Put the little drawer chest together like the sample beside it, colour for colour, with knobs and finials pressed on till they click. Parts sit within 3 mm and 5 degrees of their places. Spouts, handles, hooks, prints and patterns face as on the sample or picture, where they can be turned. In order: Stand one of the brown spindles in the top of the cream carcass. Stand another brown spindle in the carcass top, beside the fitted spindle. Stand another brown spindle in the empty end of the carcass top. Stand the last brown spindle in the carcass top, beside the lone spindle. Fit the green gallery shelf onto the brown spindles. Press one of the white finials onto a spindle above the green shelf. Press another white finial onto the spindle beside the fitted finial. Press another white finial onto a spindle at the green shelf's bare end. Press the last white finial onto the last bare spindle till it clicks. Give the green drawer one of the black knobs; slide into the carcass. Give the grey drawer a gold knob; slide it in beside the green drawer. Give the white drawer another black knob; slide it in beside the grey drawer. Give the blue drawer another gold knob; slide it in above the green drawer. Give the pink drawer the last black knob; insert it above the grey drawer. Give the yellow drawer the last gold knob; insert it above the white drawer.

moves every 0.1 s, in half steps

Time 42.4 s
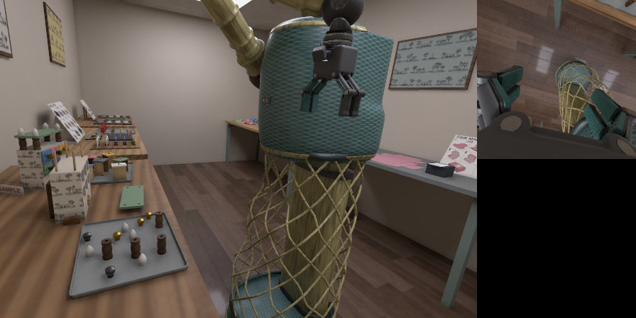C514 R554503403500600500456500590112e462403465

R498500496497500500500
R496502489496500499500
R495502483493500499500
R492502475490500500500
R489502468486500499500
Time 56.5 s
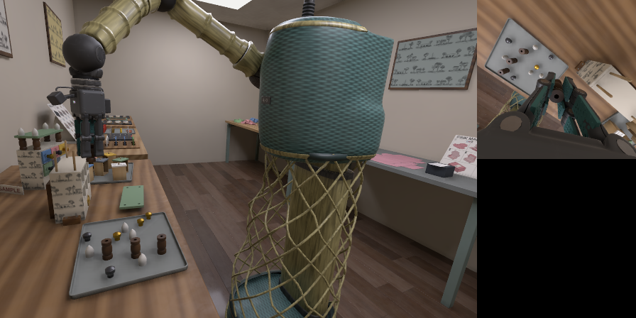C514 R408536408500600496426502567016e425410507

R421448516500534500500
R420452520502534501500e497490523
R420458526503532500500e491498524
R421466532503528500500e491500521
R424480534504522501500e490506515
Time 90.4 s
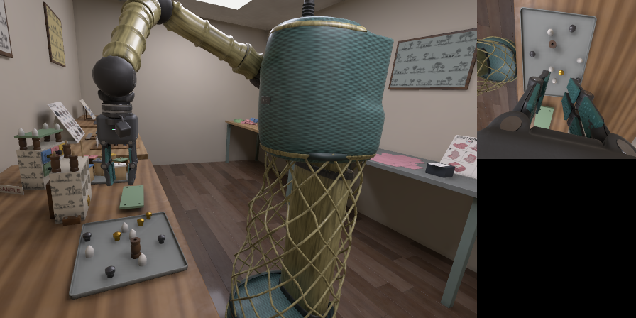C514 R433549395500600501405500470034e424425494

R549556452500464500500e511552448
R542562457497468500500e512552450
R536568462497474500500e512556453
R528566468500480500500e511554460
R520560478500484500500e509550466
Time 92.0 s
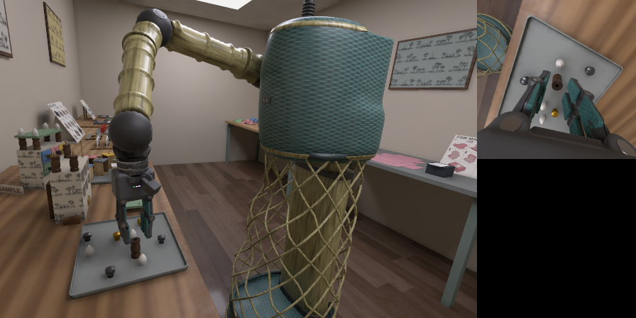C514 R445577382500600500419500441034e428447477

R498536499
R498538499
R498532499e499526494
R502524501e497524498
R502516501e500514497
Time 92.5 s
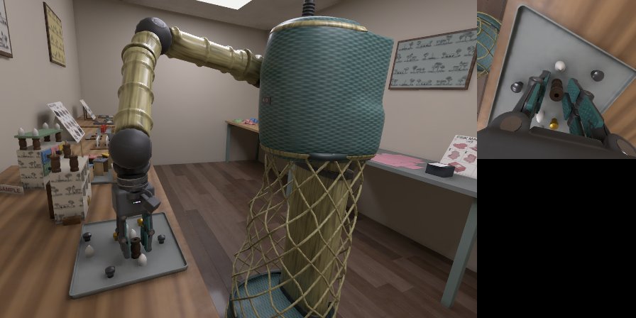C514 R445585382500600500419500441034e428454475

R500508500
hold
hold
R500498500500500500466
hold
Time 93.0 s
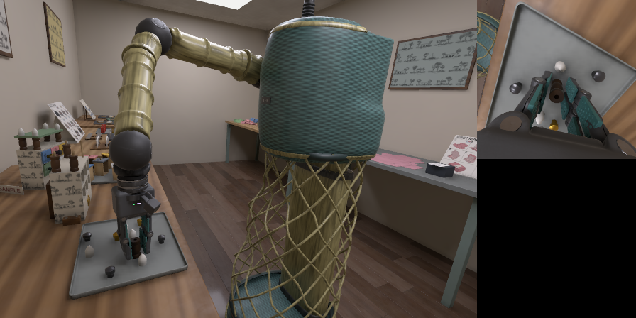C514 R445586382500600500419500441019e428454474

hold
hold
hold
hold
R500492500
R500482500
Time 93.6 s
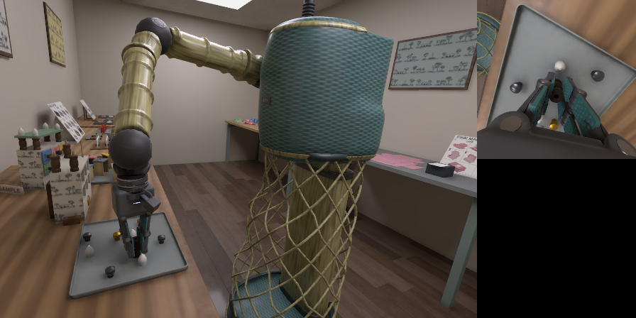C514 R445585382500600500419500441016e428454475

R499462502500502500500
R498442506500504500500
R493424512502510501500e494446523
R487414520502516501500e491438534
R479412529502524501500e491428544
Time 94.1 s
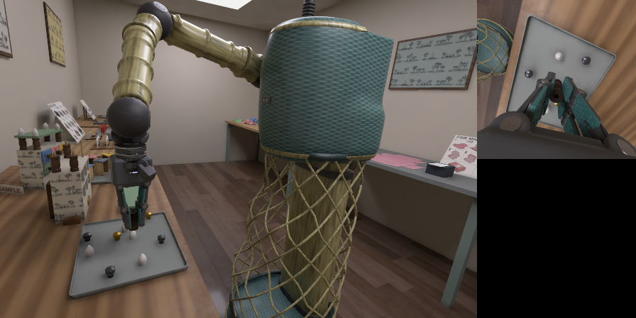C514 R443566385499600500414499449016e427441480

R473414540502530501500e493424548
R467420548502534501500e492428552
R463428552502538501500e491436557
R458436559502538501500e491440559
R454444563502538501500e491444562
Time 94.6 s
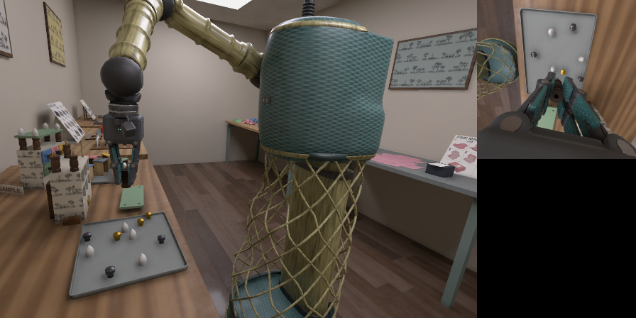C514 R433546400498600501402498481016e425422495

R449450567502538501500e490450567
R445456572502538501500e489454571
R444458576500536500500e491458572
R442462579500536500500e493460576
R441462581501538498500e493466576
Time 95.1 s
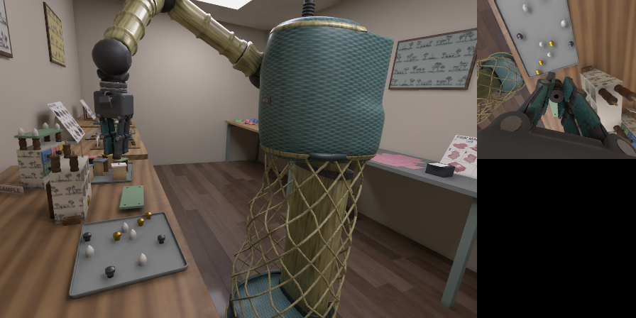C514 R420536418498600501401498512016e423409515

R439462579503538500500e494468575
R437462575501538498500e497472572
R438466571501538498500e499476568
R438466565500536500500e500480564
R438470558502536501500e500484554
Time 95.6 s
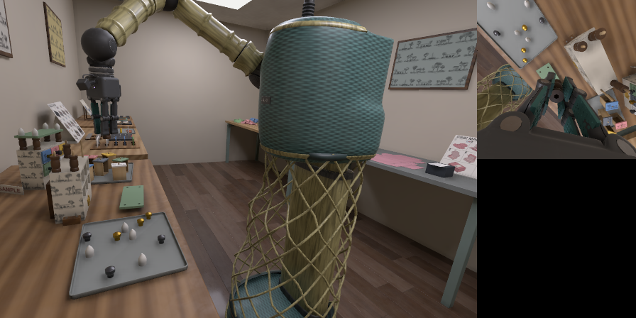C514 R401525440500600502413499549016e422402535

R439474551500538500500
R441480545500538500500
R440482539500536500500
R442486538500536500500e499498527
R436492538500538503500e497504526
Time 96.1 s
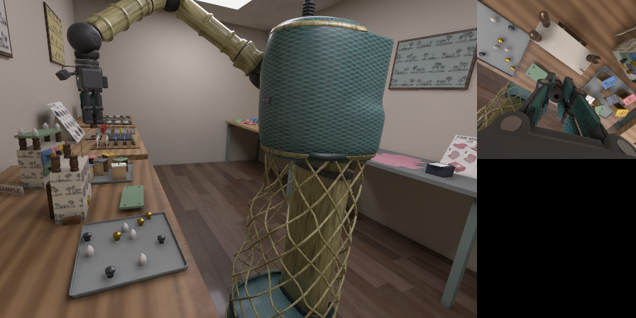C514 R386521451501600501433500574016e422400545

R433496539499536502500
R433506536499530502500
R437516534499526502500
R452526525500520503500
R466530517500512503500
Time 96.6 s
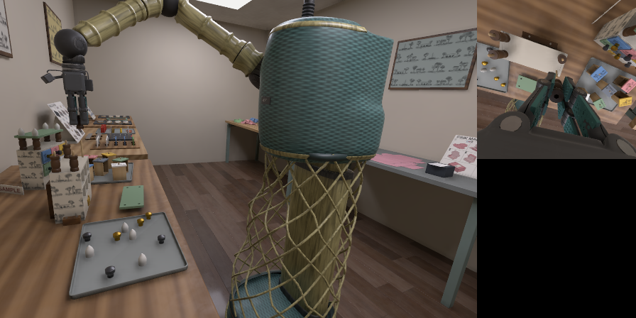C514 R369524461501600500456500590016e420403549

R483524509500506503500
R493516505
R500508500
hold
hold
hold
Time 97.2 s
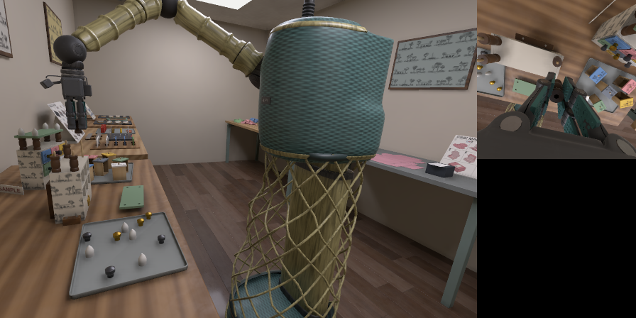C514 R367528462500600500459499591016e419405548

hold
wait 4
R504506498e493508505
R509514495e493510502
R512522494498500499500e497508495
R512522494e496508492
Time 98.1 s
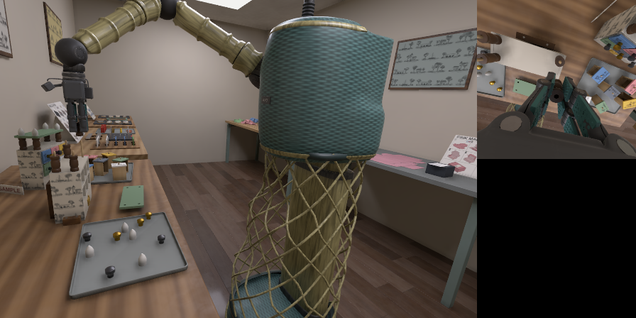C514 R368531461500600500459500591016e418407548

R508520496
R504516498
R502516501
R500514500
hold
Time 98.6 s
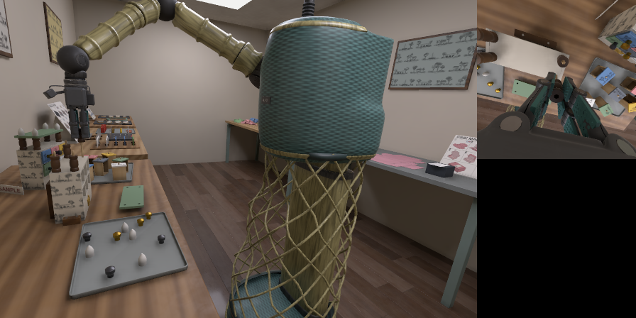C514 R369536461500600500459500591016e417409546

hold
hold
hold
R501510498
R501522498
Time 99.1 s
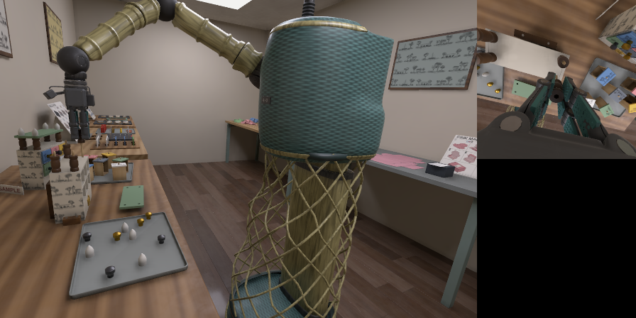C514 R369536461500600500459500591016e417409546

R500536500
R500542500
R502542501e488526490
R500536500e489522494
R500526500e492516494
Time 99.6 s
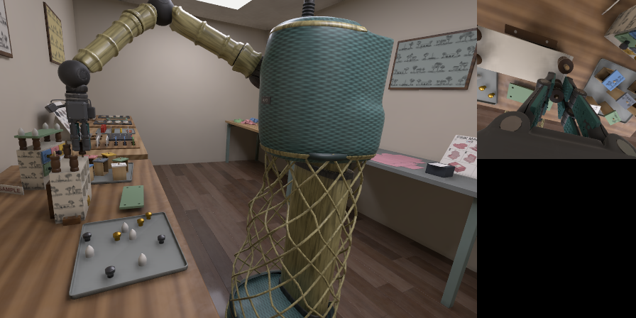C514 R369546461500600500459500591016e414414543

R501518498
R501508498
hold
hold
R501504498500500500540
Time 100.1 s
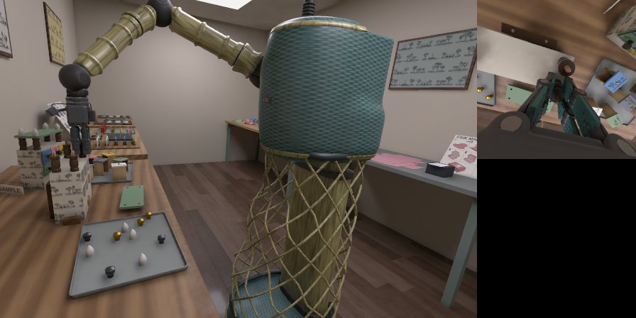C514 R369549461500600500459500591016e414415542

R501504498500500500540
R501502498500500500540
R500498500500500500540
R502498501500500500535
hold
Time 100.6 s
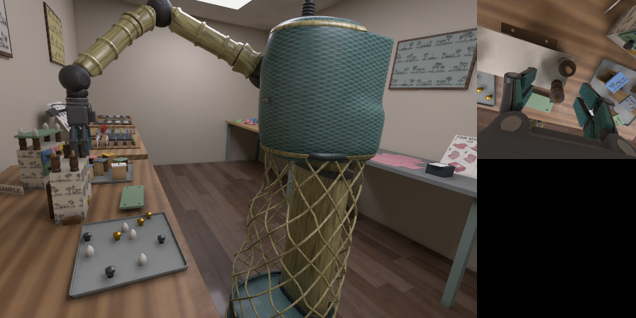C514 R369549461500600500459500591078e413416542

hold
hold
R500494500
R500488500
R502474501
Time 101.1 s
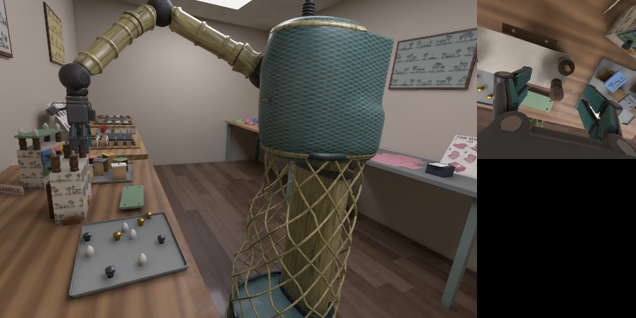C514 R369548461500600500459500591092e414415543

R503456502500498500500
R509440507500494500500e514468527
R519432515501490498500e517464537
R530440527503482500500e519464543
R541460535503474500500
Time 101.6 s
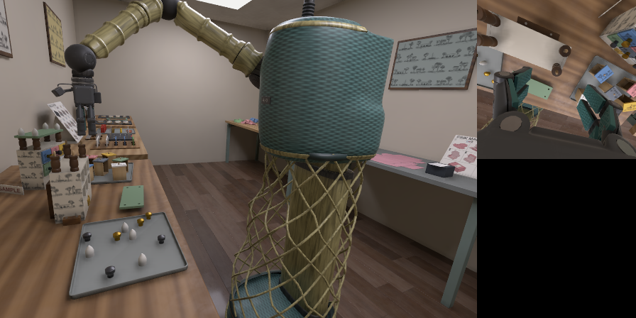C514 R374532465500600501449499586091e418406551

R548486539501470498500
R553508540501466498500
R554524538503464500500e500500536
R552536534503464500500
R549544529501464498500
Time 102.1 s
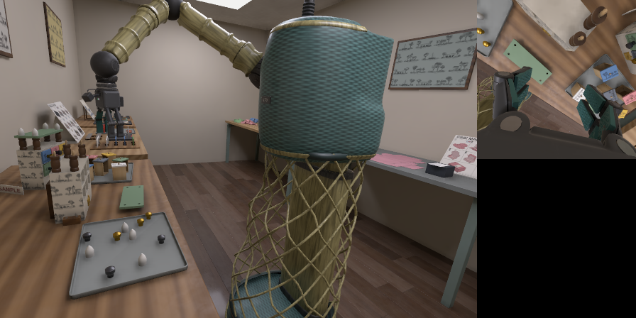C514 R388537475499600502424499565092e420403561

R548548526501464498500
R546550519503464500500
R545554508503464500500e488522490
R541554497501464498500e484528482
R537554486501464498500e483528473
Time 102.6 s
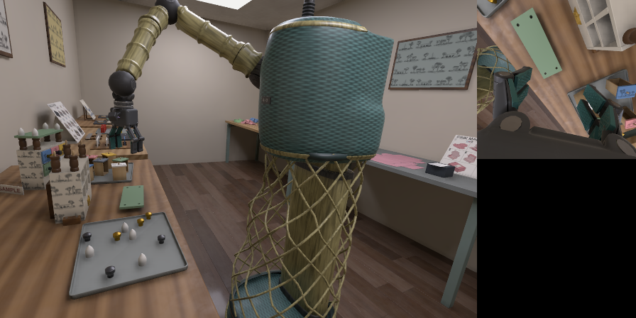C514 R400552478499600503406498535092e417408560

R532548479500464500500e485528465
R530542473500464500500e486528466
R527536470498464499500
R522534469498464499500
R518532471498464499500
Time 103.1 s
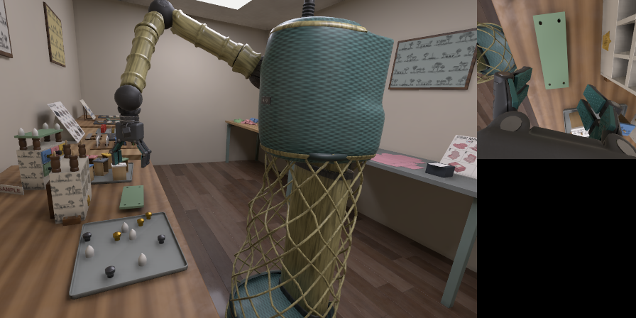C514 R407563470499600502400499501092e413416551

R518530471498464499500
R515530471498464499500e486532479
R513534474498466499500
R509536479498472499500
R507536482498480499500
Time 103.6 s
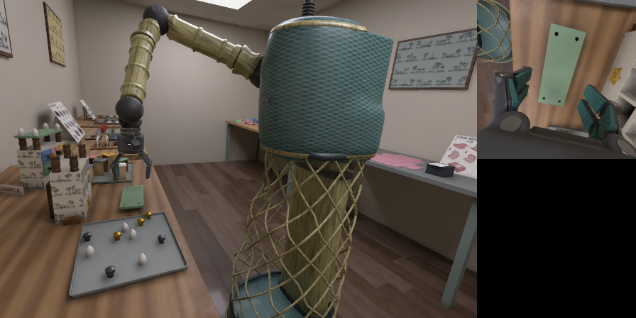C514 R411572464500600501404500471092e410424543

R506528487498486499500
R503520493498492499500
R502510497
R502504501500498500500
hold
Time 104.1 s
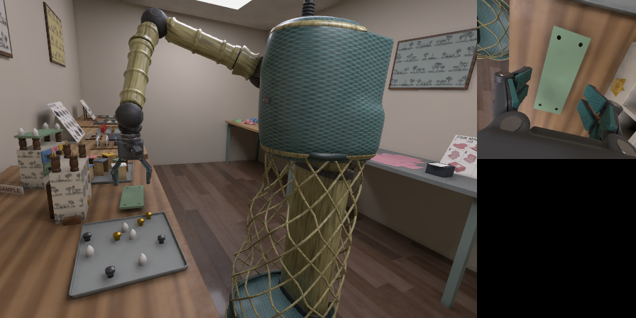C514 R411576462500600500406500465092e409428540

hold
hold
hold
R500510497e497512498
R501522496e495520493
R501538496e493526487
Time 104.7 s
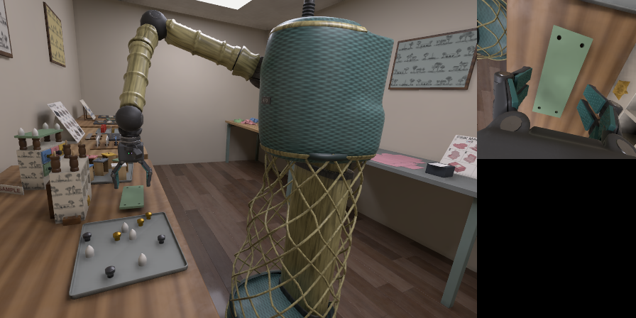C514 R411579462500600500406500465092e408430540

R499544494e493530479
R501546496e493530479
R501542498e495526481
R500530500e497518485
R500520500e497516495
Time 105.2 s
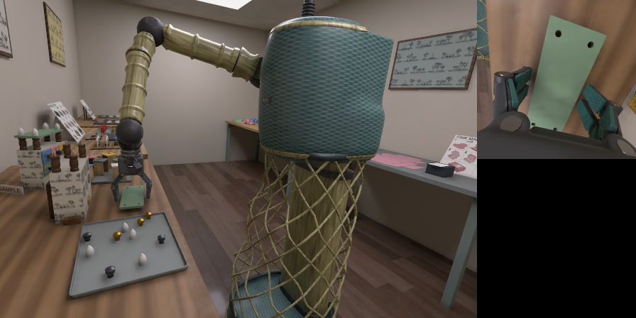C514 R411590461500600501406501465092e407437535

R501510498e497510500
Re500502497
hold
hold
R500500500500500500460
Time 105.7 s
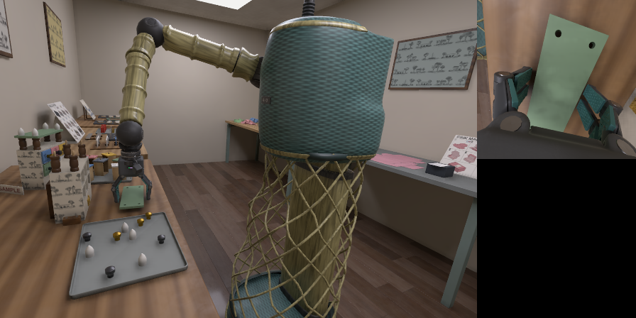C514 R411591461500600500406500465091e406438534

R500500500500500500460
R500500500500500500460
R500500500499500502460
R501498498500500500490
R501500498500500500490
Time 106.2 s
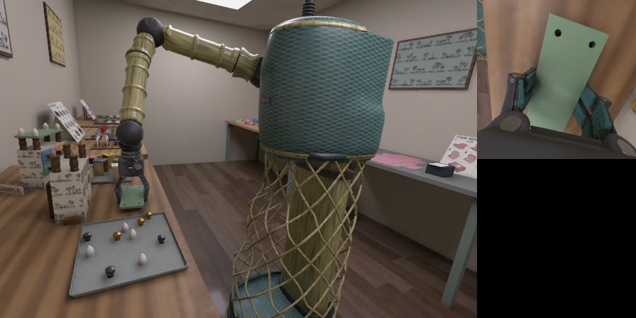C514 R411591461500600500406500465073e406438534

R500500500500500500490
hold
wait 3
R500492500
R500480500500502500500
R504460501499504502500
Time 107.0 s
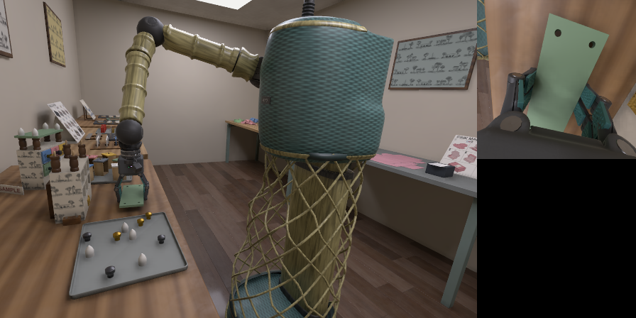C514 R411589461500600500406500466073e407437535

R507440503499510502500e510454523
R512422510499520504500e516440528
R517414514499528504500e522428530
R522414515496536505500e527424527
R522420515496544505500e530426524
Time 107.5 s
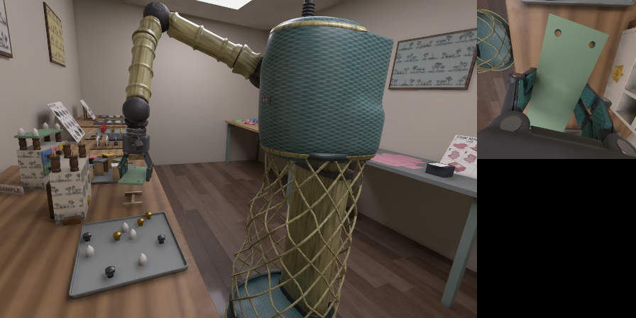C514 R414571463497600498402497482073e412419542

R517428514496548505500e529434521
R511434512498550503500e528442520
R507438508498552503500e526448518
R503440502496550502500
R498440499494550501500
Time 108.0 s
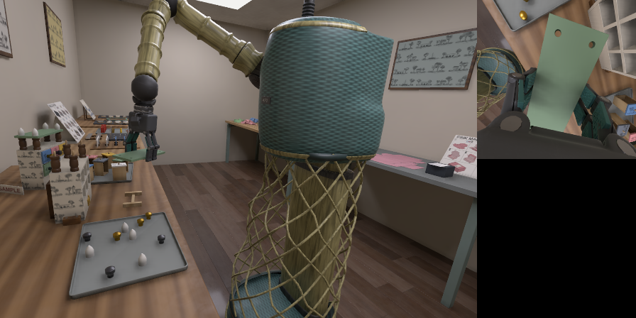C514 R418551466492600497406493533073e420403547

R494440498494550501500e526458518
R487440497496550502500e523462519
R482440493494550501500
R476442491496548499500
R469444488496548499500
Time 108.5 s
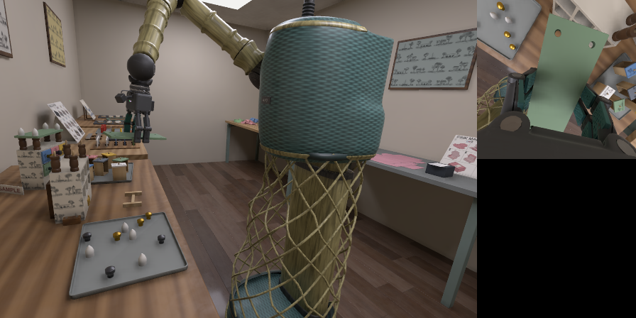C514 R414535465490599497432496573073e427393552

R461446482496550499500e514480508
R457452481494550498500
R448456479494550498500
R445462476495550496500
R442468474497550498500e500502484
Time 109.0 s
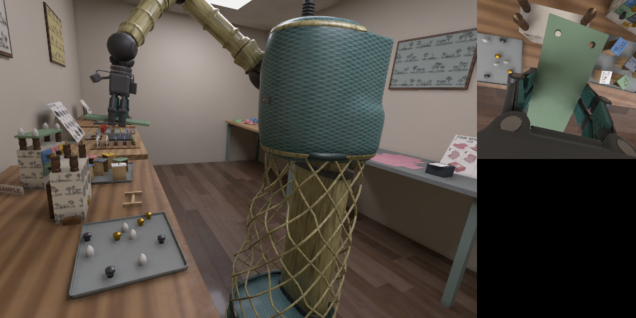C514 R401522460492600496473501596073e430389552

R438474471497548498500
R436482472495548496500
R434488473498550496500
R437492473498550496500e492516463
R442496474498550496500e489520466
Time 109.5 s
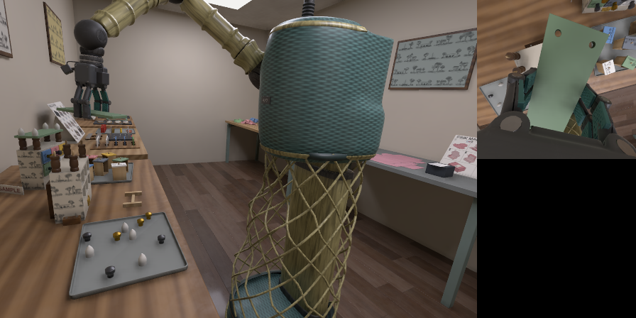C514 R383517453495600498521503598073e428392544

R443500475497550498500e490518461
R446504478498548499500e493518458
R448508479500548497500e493520458
R451512481500550497500e493522458
R453520483498550499500e491524457
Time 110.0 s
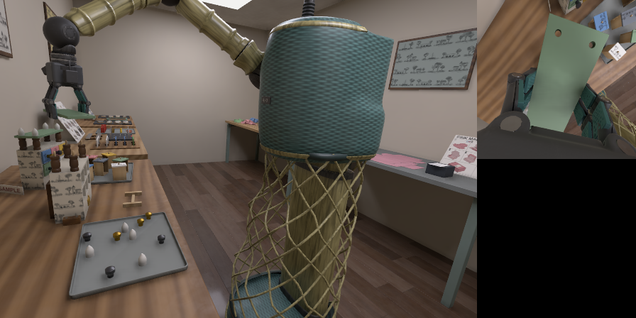C514 R368519447498600499564502577073e425398533

R456528485500548500500e491528457
R460542489501544498500
R465552490500540500500
R472556493500532500500
R481550495500522500500
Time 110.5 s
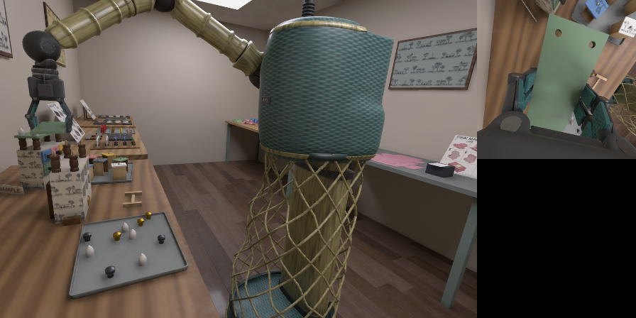C514 R358530444500600500587500548073e422408521

R490536500500512500500
R498522499
hold
hold
R500498500
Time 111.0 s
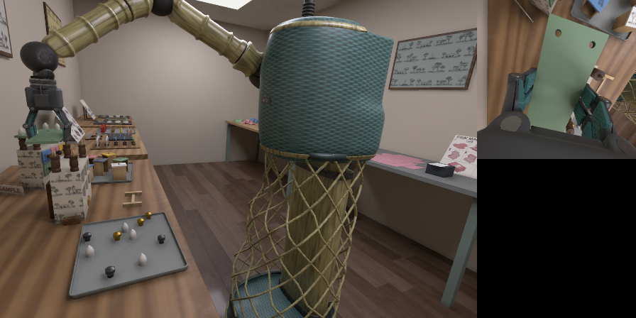C514 R356537444500600500591500542073e420411519

hold
hold
hold
hold
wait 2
R514500498e502494504
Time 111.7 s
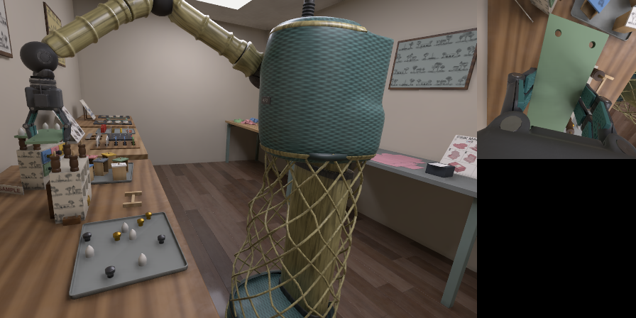C514 R356537444500600500591500542073e420411519

R528500494499502502500e506488502
R543500491e512478497
R554500490e518472494
R558500488e519472492
R554504490500500500500
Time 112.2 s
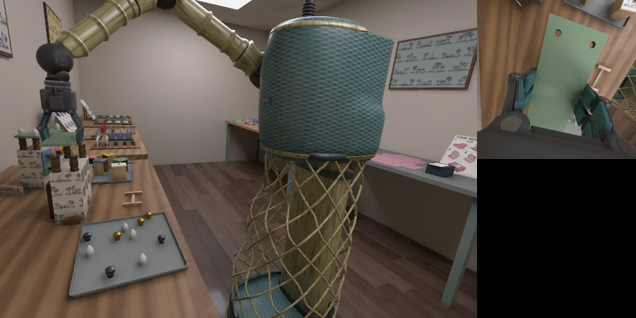C514 R369537441499600499591501541073e424405518

R533512493
R515520497498500499500
R506520499
R500516500
R500514500
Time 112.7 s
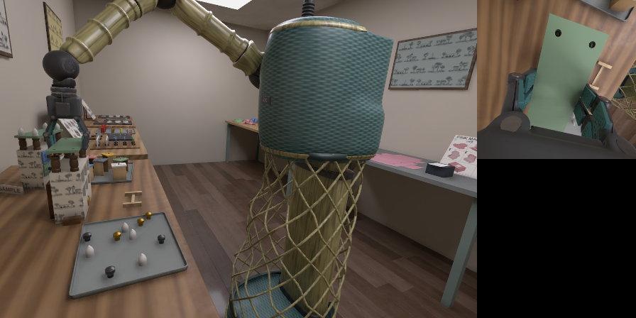C514 R372542441500600499591501541073e425405516

R501514498
R500514500
R500512500
R502508501
hold
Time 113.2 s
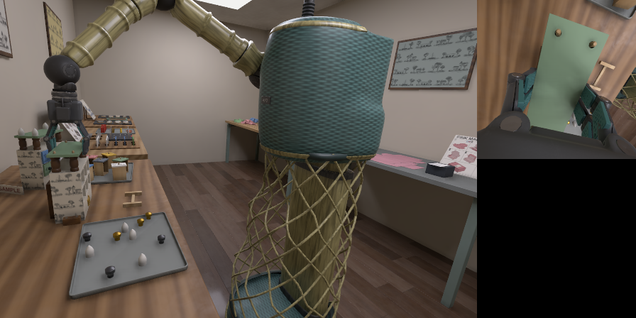C514 R372545441500600498591501541073e424407515

R502502501502500501500
hold
hold
R500502500502500501519
hold
hold
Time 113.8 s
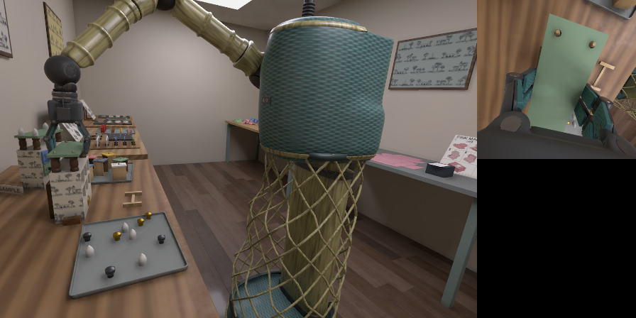C514 R372545441499600498591501541084e424407515

hold
R500496500
R500482500e501492508
R501466498e504484514
R502458501
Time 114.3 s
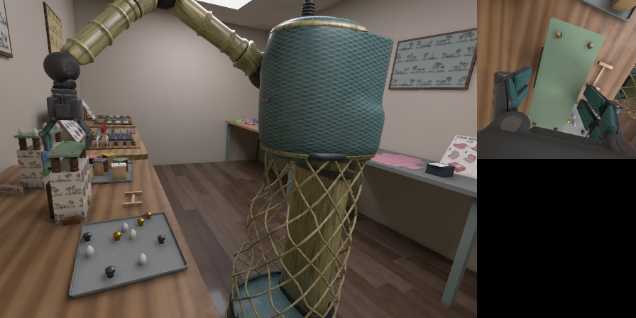C514 R372542441499600499591502541092e424405516

R502462501
R501478498
hold
hold
hold
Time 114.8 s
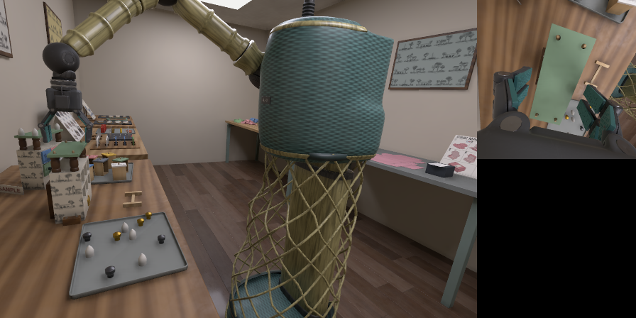C514 R372537441499600499591502541092e426402517

R504490501500498500460
R510482500500496500460
R520472498500490500460
R534466496500484500462
R549468493500478500500e516470515
